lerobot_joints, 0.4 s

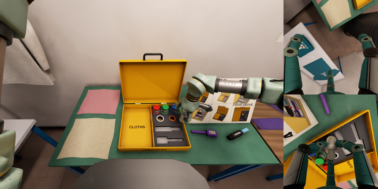R joints 86 45 -106 103 -123 86 94, 483 -243 141, 0 0 -100, -51 86 0, 26, tips 0 -19 146, 19 11 146, -20 11 146. L joints 128 -8 72 90 -4 140 121, 327 452 598, 0 0 -100, 0 -100 0, 142, tips 0 82 147, 71 -41 147, -71 -41 147. Torso joints 490. Base. Head 0 46. Camera 107 -1 707, 69 0 -72, 0 -100 0
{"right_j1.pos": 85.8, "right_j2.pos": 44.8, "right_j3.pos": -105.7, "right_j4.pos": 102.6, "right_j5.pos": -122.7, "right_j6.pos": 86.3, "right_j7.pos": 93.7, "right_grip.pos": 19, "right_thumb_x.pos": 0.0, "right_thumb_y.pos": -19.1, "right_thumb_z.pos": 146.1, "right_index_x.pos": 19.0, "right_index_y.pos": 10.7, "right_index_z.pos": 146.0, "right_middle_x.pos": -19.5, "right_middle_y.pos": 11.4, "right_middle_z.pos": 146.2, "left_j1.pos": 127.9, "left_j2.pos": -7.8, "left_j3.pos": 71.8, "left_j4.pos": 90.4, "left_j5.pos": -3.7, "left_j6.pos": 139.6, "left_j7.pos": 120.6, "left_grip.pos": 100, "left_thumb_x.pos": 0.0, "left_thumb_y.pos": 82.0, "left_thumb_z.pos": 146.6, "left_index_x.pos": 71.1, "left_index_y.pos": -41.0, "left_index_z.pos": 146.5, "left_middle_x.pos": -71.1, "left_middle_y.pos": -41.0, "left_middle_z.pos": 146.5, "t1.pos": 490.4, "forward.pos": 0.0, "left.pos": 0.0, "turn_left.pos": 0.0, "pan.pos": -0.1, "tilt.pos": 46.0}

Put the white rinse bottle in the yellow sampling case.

{"right_j1.pos": 84.1, "right_j2.pos": 29.3, "right_j3.pos": -103.0, "right_j4.pos": 91.9, "right_j5.pos": -122.1, "right_j6.pos": 88.4, "right_j7.pos": 97.5, "right_grip.pos": 8, "right_thumb_x.pos": 0.0, "right_thumb_y.pos": -10.7, "right_thumb_z.pos": 142.3, "right_index_x.pos": 8.8, "right_index_y.pos": 4.9, "right_index_z.pos": 141.0, "right_middle_x.pos": -8.4, "right_middle_y.pos": 4.6, "right_middle_z.pos": 141.2, "left_j1.pos": 128.0, "left_j2.pos": -7.8, "left_j3.pos": 71.8, "left_j4.pos": 90.4, "left_j5.pos": -3.7, "left_j6.pos": 139.6, "left_j7.pos": 120.6, "left_grip.pos": 100, "left_thumb_x.pos": 0.0, "left_thumb_y.pos": 82.0, "left_thumb_z.pos": 146.6, "left_index_x.pos": 71.1, "left_index_y.pos": -41.0, "left_index_z.pos": 146.5, "left_middle_x.pos": -71.1, "left_middle_y.pos": -41.0, "left_middle_z.pos": 146.5, "t1.pos": 490.4, "forward.pos": 0.0, "left.pos": 0.1, "turn_left.pos": 0.0, "pan.pos": 0.0, "tilt.pos": 45.9}
